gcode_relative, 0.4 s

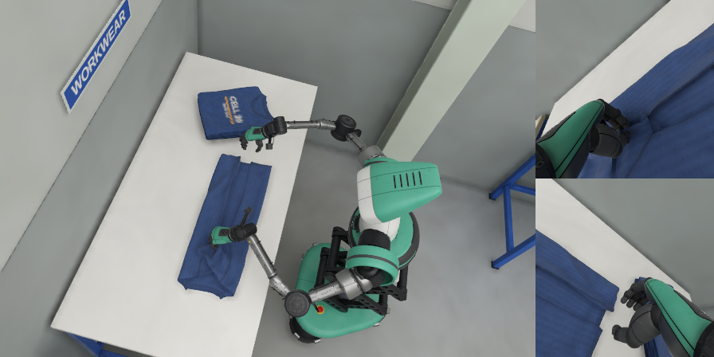R 638 -264 963, 0 0 -100, 100 -1 0, 41, tips 15 19 124, 21 75 125, 4 74 125, -12 75 122, -28 77 109. L 649 160 852, 0 0 -100, -100 -1 0, 0, tips 16 -47 120, 21 -60 125, 4 -56 123, -13 -55 122, -28 -57 109. Base. Camera 477 905 2623, 3 -53 -85, -96 -24 12

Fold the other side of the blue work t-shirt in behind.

T1 G91 G1 X0.0 Y0.0 Z0.0 A0.0 B0.0 C0.0 S41.3
T2 G91 G1 X3.1 Y-3.2 Z0.6
T2 M100 (thumb) 0.5 -1.3 0.2
T2 M100 (index) 0.1 1.0 0.1
T2 M100 (middle) -0.6 1.4 0.1
T2 M100 (ring) 0.0 1.4 0.0
T2 M100 (little) -0.1 1.2 0.0
